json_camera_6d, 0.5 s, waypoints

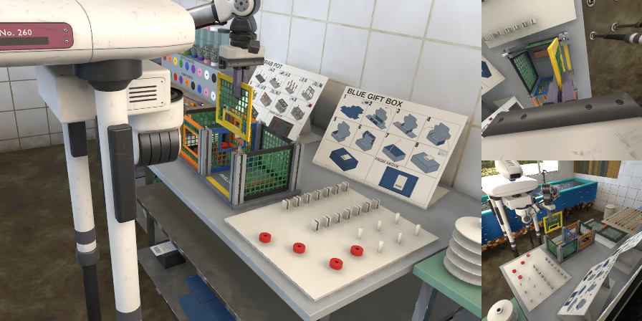R -3 -182 1107, -6 91 41, -85 17 -50, 4. Base. Camera 1405, 6 -91 -41
{"arm": {"position": [-0.003, -0.182, 1.107], "rotation": [0.522, 0.379, -0.764, -0.850, 0.167, -0.499], "gripper": 0.004}, "base": [0.000, 0.000, 0.000]}

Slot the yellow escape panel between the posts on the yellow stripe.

{"arm": {"position": [-0.029, -0.188, 1.114], "rotation": [0.515, 0.381, -0.768, -0.855, 0.164, -0.492], "gripper": 0.000}, "base": [0.000, 0.000, 0.000]}
